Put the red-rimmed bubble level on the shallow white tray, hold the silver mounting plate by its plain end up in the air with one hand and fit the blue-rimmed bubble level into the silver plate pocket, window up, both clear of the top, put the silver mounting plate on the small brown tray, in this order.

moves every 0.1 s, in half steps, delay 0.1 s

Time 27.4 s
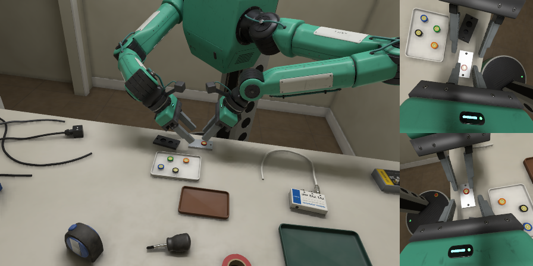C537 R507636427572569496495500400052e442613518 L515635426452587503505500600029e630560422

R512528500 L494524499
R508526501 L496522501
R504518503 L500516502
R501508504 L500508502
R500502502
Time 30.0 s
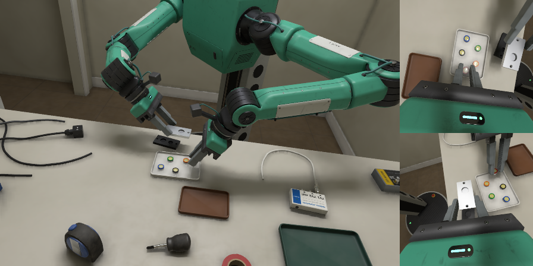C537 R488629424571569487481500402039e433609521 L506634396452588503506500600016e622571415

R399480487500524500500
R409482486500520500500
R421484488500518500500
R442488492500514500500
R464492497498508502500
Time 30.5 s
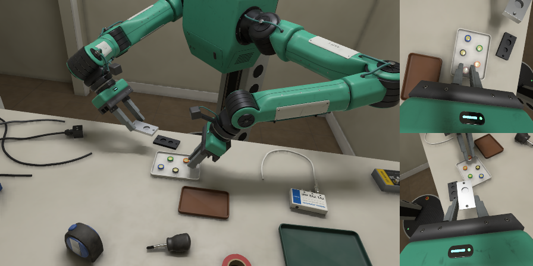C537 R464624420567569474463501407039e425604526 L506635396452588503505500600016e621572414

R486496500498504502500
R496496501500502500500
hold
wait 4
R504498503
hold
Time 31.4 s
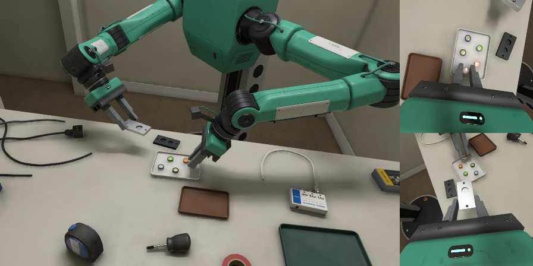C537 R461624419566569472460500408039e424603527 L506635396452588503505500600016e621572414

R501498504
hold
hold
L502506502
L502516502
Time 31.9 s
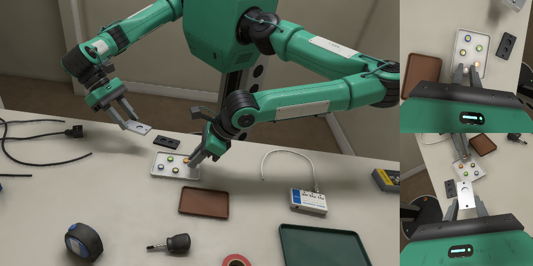C537 R461624419566569472460500408039e423603527 L506636396452588503505500600016e621572414

L502520502
L500518502
L502510502
L502504502500500500510
hold
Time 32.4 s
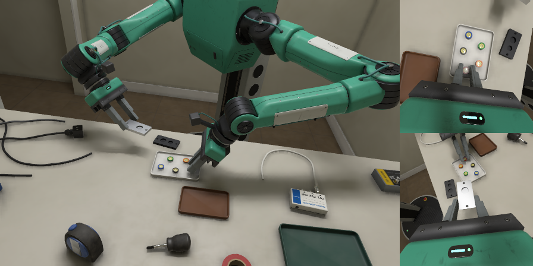C537 R461624419566569472460500408039e423603527 L506640396452588503506500600025e621572414

hold
L500496502
hold
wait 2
L500488502
L497478504
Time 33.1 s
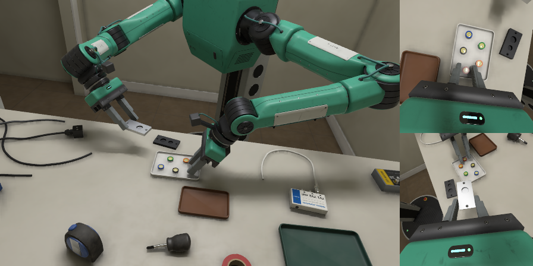C537 R461624419566569472460500408039e423603527 L506640396452588503506500600026e621572414

L483468504498504500500
L463468503500510500500
L435478502500514500500
L419492502500518500500
L419498502500518502500e422562466
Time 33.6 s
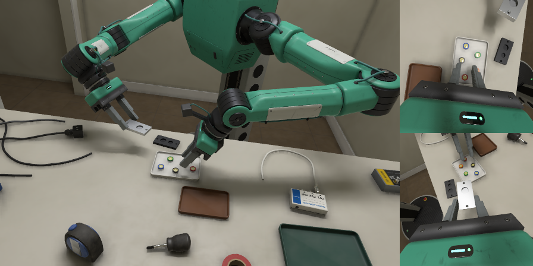C537 R461624419566569472460500408039e423603527 L496634396452588507513500599026e611583409

Re509506495 L433500503500514502500
L457504504498510500500
L479510505
R502496502 L494506503
L500502502500500502500
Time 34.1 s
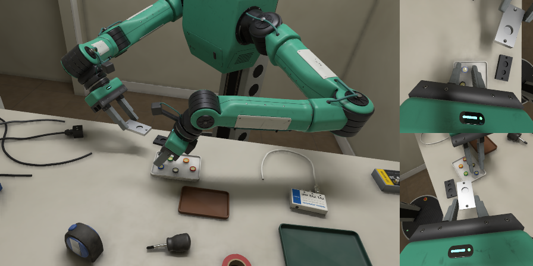C537 R461624419566569472460500408039e424604527 L483635396453588511523500597026e601590405

hold
hold
L500504500
L502512500
L502518500
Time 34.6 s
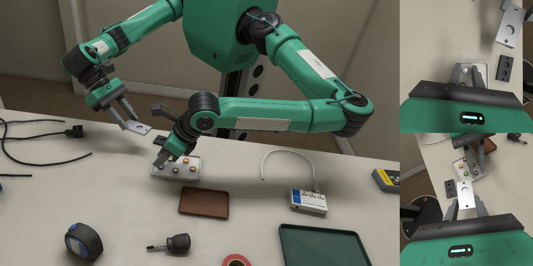C537 R461624419566569472460500408039e424604527 L483637395452587511523500597026e601590405

L502516502
L501508504
L499502504
L500498502
L500498502500500500474
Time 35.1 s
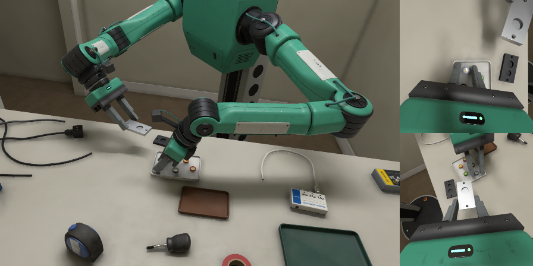C537 R461624419566569472460500408039e424604527 L484640395452587511523500597026e601591405

hold
hold
hold
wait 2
L502484502
L499470504
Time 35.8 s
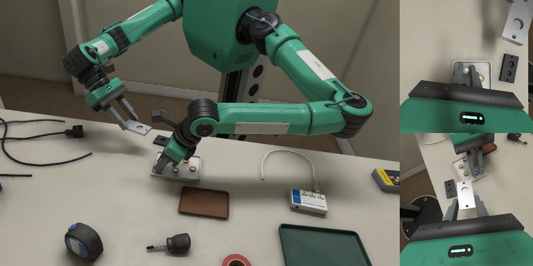C537 R461624419566569472460500408039e424604527 L484640395452587511523500597017e601590405

L492446511500504500500
L483428522500508500500
L471416537500514500500
L459416551500518500500
L449432564500518500500
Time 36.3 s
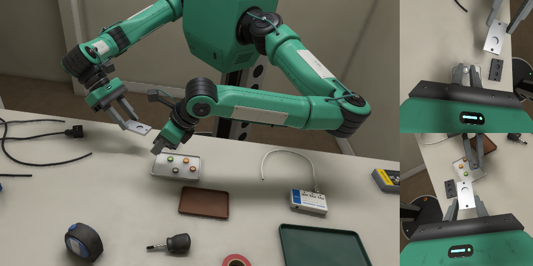C537 R461624419566569472460500408039e424604527 L480625399453587514528500596017e597590403

L442452571500514500500
L447480564500510500500
L459502551500506500500
L478516531
L492520515
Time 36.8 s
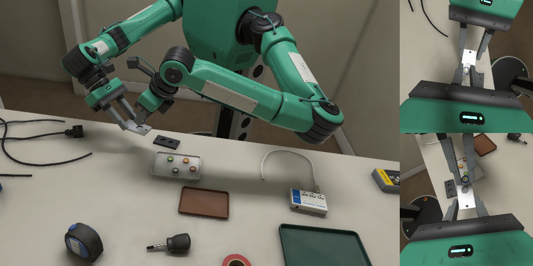C537 R461624419566569472460500408039e424604527 L467616415455587519539500592017e581594400

L499514506
hold
hold
hold
L502504502
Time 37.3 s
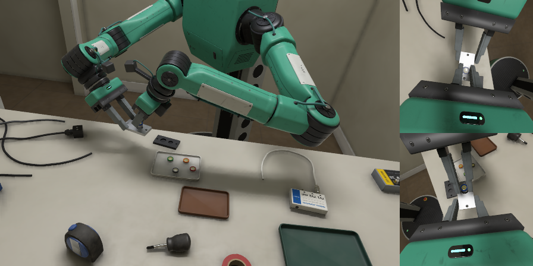C537 R461624419566569472460500408039e424604527 L466619416455587519539500592017e580596400

L502508502
L502510502
L500506502
hold
L502500502
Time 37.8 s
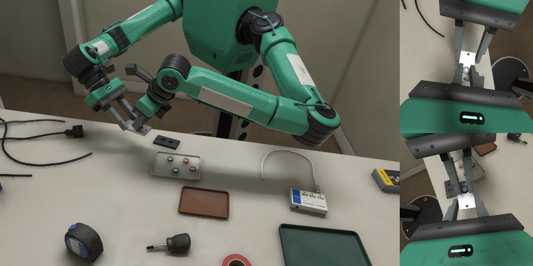C537 R461624419566569472460500408039e424604527 L466622416455587519539500592017e580596400

hold
hold
hold
L499500504
L499502504
L500502502
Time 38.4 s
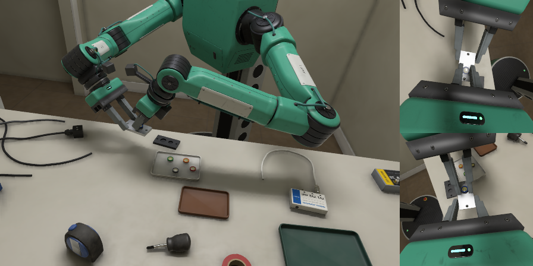C537 R461624419566569472460500408039e424604527 L466622416455587519539500592017e580596400

hold
L502500502500500500510
L501500504498500500507
R499496504
hold
hold
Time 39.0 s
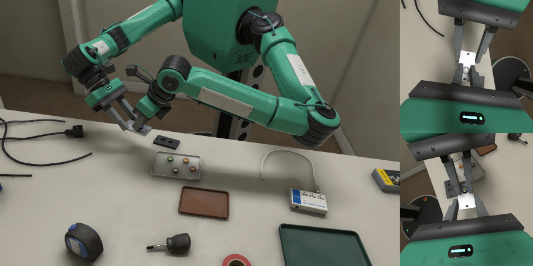C537 R461624419566570472461500408039e424604527 L466622416455587519539501592017e580596400

hold
hold
hold
L502492500502500502530
L504486499503500506500
L508486497506500515500
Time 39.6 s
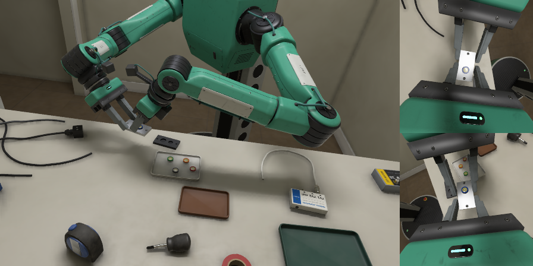C537 R461624419566569472460500408039e424604527 L466622416454587520539500592049e581596401

L513492496509500521500
L515500496509500521500
L510508497506500517500
L504514501503500508500
L502516502
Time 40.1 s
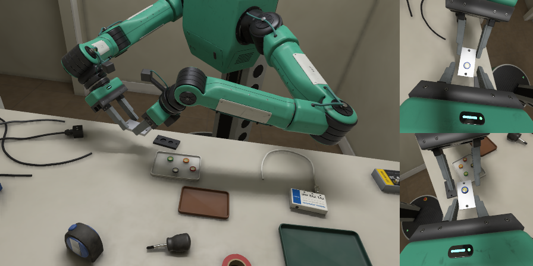C537 R461624419566569472460500408039e424604527 L469623415441577525540500592054e593595403

L499510504e500500500
L499502504e500496498
hold
L502498502
hold
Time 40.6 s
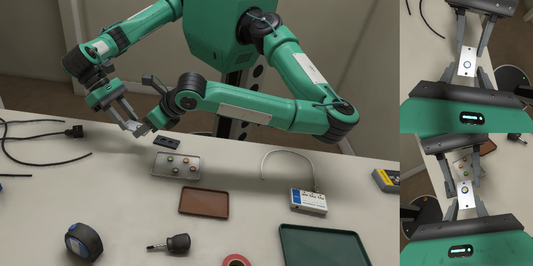C537 R461624419566569472460500408039e424604527 L469624415441577525539500592054e593595403

L502498502500500500460
L502498502500500500460
L500498502500500500460
hold
hold
hold
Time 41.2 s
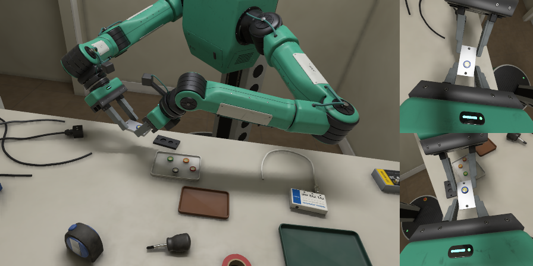C537 R461624419566569471460500408039e424604527 L469624415441577526540500592040e593595403

R501498504500498500513
hold
hold
hold
R499490504
R497478506
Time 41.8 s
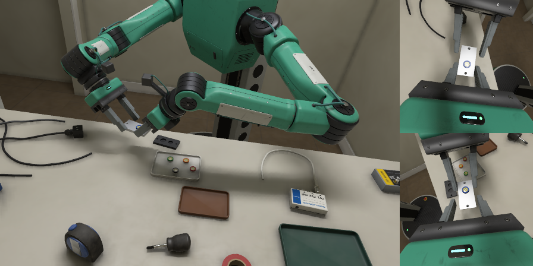C537 R461624419566569472461500408052e424604527 L469624415441577525539500592040e593595403

R488460517
R477444537
R469444567498500500513 L506498499500498502500
R470460593 L513498490500496500500
R474478606500500500520 L530500474500494500500
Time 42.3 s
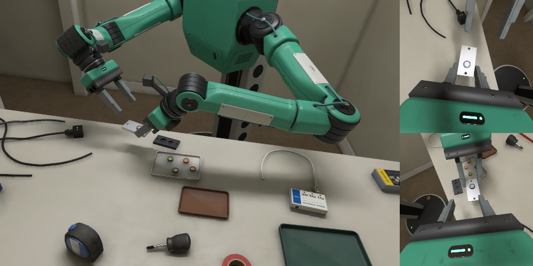C537 R455613432566569471460499408065e414603537 L470624413441577525538500592040e595594403

R481488602 L550502456500490500500
R487494585502500498504 L569506438500486500500
R494496558 L578506429500484500500
R496498534 L580506426498484500500
R498498516500498500500 L583506422498484500500
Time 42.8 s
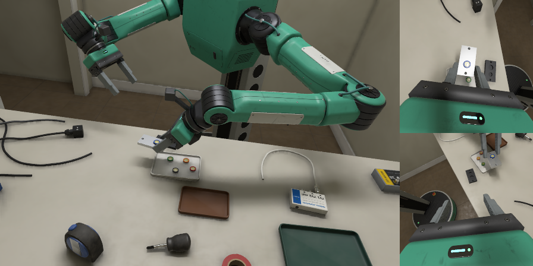C537 R452611450566569471460500408082e406607551 L485626399438577518528500596040e608586407

L583508424500484500500
L583508424500482500500
L582510426498484500500
L582514426498486500500
L576520431500488498500
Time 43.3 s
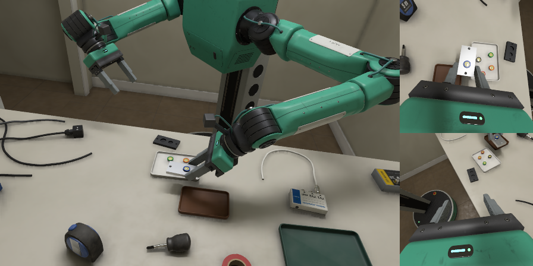C537 R452611451566569472461500408082e406608552 L509629377436576508513500599040e624567416

L567522438500490498500
L550522458
L529524478
L511518495
L502508500
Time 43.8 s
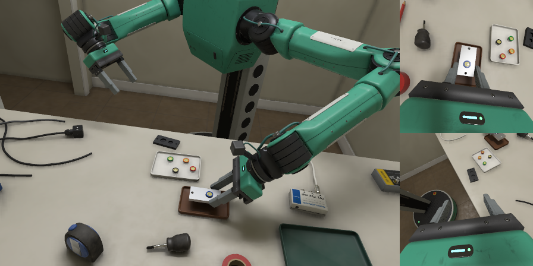C537 R452611450566569472461500408082e406608552 L520635367436577506509500600040e625565418

hold
hold
hold
L501502506500498502500
L503508506
L503512506
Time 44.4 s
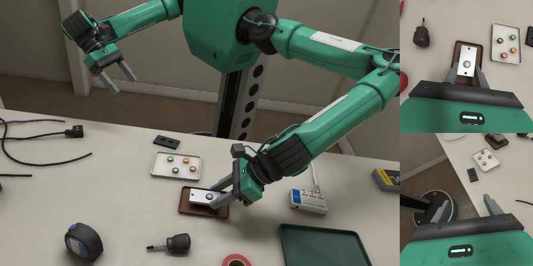C537 R452611450566569472461500408082e406608552 L520637367436576505508500600040e625565418

L501514504
L499512504
L502508502
L502504502
L502502502500500500510
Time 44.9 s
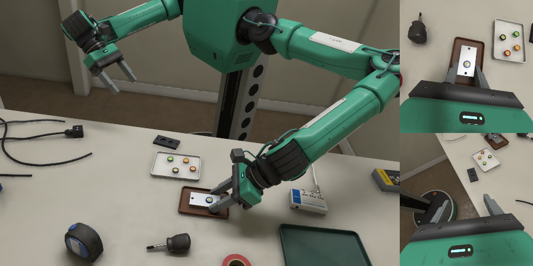C537 R452611450566569472461500408082e406608552 L520640367436576505508500600040e625566417

L499500504500500498507
hold
L499500504500500500500
L502500502
hold
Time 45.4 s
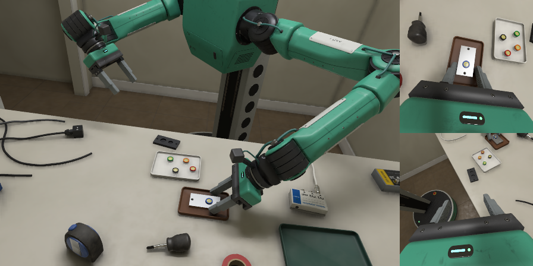C537 R452611450566569472461500408082e406608552 L520640367436576505508500600047e625566417

hold
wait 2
L504490503
L508476503
L519452509
L532434518500500500508e527460528
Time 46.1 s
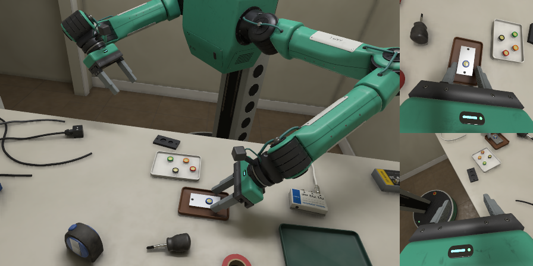C537 R452611450566569472461500408082e406608552 L522636368436577505508500600047e626562419

L546426536e539446543
L554430551500500500514
L556436564
L555442570500500500510
L550446565
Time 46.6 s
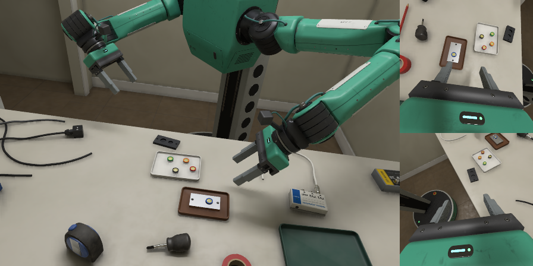C537 R452611451566569472461500408082e406608552 L536619381436577504507500600078e638545435

L543454558500502500504
L531466542
L519480527
L508490513
hold
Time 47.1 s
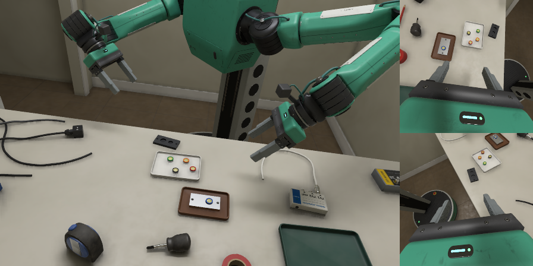C537 R452611450566569472461500408082e406608552 L543612391436577505508501600082e643538446

hold
hold
hold
hold
hold
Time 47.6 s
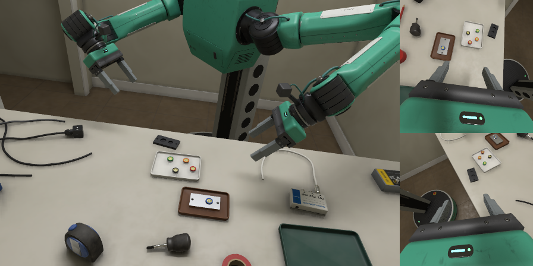C537 R452611450566569472461500408082e406608552 L543612391436577505508500600082e643538446

hold
hold
hold
hold
hold
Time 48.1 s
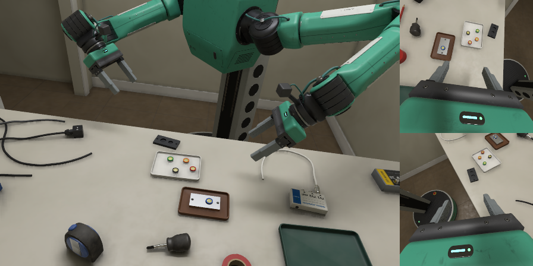C537 R452611450566569472461500408082e406608552 L543612391436577505508500600082e643538446

done
